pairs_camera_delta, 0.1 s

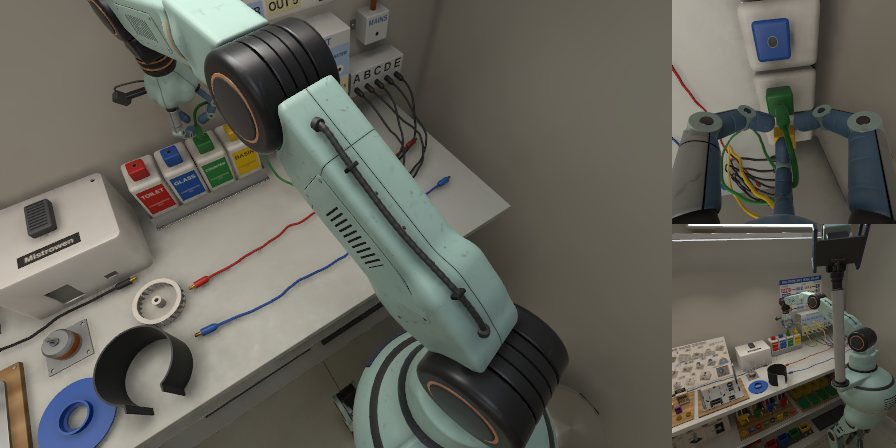R -307 -215 706, 1 43 90, 5 -90 42, 22, tips 0 -19 132, 17 10 133, -17 9 132. Base. Head -32 58. Camera 695, 0 -53 -85

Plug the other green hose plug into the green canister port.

position x=+1 y=-1 z=-2 rotation rx=-3.3 ry=-0.1 rz=+0.0 grip=-1 thumb thumb_x=+0 thumb_y=+0 thumb_z=+0 index index_x=-1 index_y=+0 index_z=+0 middle middle_x=+0 middle_y=+1 middle_z=+0 | base forward=+0 left=+0 turn_left=+0.0
